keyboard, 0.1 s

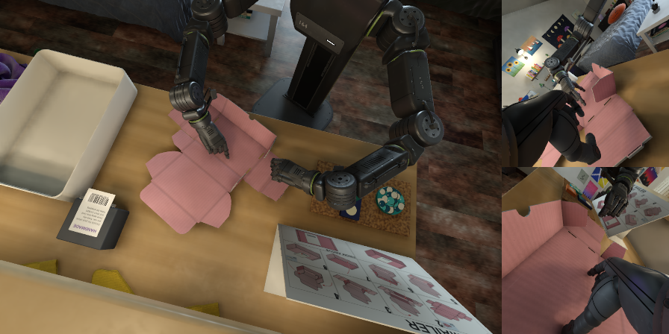R -64 700 296, -1 100 0, 66 1 -75, 60, tips 13 -10 102, 13 89 104, 5 36 62, -8 34 55, -18 33 50. L 126 647 186, -29 96 5, 75 26 -61, 20, tips 14 -17 90, 14 -62 91, 5 -37 62, -8 -34 56, -18 -33 50. Base. Camera 711, 6 95 31, 100 -6 0

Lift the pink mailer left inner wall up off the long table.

R> x15 L> d12 f6 s11 i1 q2 j2 x1 index 0 1 0
